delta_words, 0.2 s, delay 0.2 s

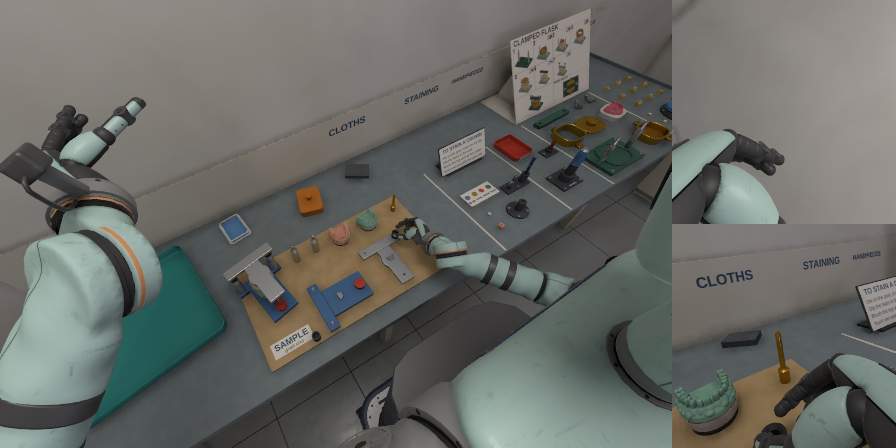R 122 775 533, -75 60 28, 34 0 94, 9, tips 15 26 104, 13 58 105, 6 37 61. L -269 183 301, 17 -17 97, 96 -19 -20, 81, tips 13 10 103, 18 -89 104, 3 -89 105. Base. Camera 827, -6 80 59, 100 8 0

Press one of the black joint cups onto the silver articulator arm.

R up 1 tipaway 0 close 9t498508499i500489500m500500501 L right 0 tipaway 0 B500500500
